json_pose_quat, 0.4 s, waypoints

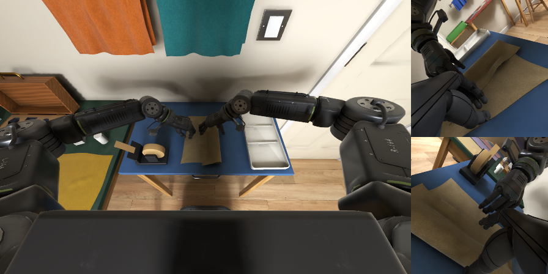R 460 -29 830, 0 0 -100, 4 100 0, 81, tips 13 -11 103, 20 89 104, 6 90 105, -8 34 55, -17 33 50. L 446 82 824, 0 -7 -100, 0 100 -7, 10, tips 13 -28 104, 20 -51 105, 5 -51 105, -8 -34 56, -18 -33 50. Base. Head 0 58. Camera 123 0 1337, 53 0 -85, 0 -100 0
{"right": {"position": [0.460, -0.029, 0.830], "rotation": [0.001, 0.019, 1.000, 0.000], "gripper": 0.081, "thumb": [0.013, -0.011, 0.103], "index": [0.020, 0.089, 0.104], "middle": [0.006, 0.090, 0.105], "ring": [-0.008, 0.034, 0.055], "little": [-0.017, 0.033, 0.050]}, "left": {"position": [0.446, 0.082, 0.824], "rotation": [0.001, -0.002, -0.999, 0.036], "gripper": 0.010, "thumb": [0.013, -0.028, 0.104], "index": [0.020, -0.051, 0.105], "middle": [0.005, -0.051, 0.105], "ring": [-0.008, -0.034, 0.056], "little": [-0.018, -0.033, 0.050]}, "base": [0.000, 0.000, 0.000], "head": [0.002, 1.013]}

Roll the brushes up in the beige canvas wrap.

{"right": {"position": [0.460, -0.030, 0.819], "little": [-0.017, 0.033, 0.051]}, "left": {"position": [0.446, 0.083, 0.815], "index": [0.020, -0.051, 0.106], "middle": [0.005, -0.051, 0.106], "little": [-0.018, -0.033, 0.051]}}
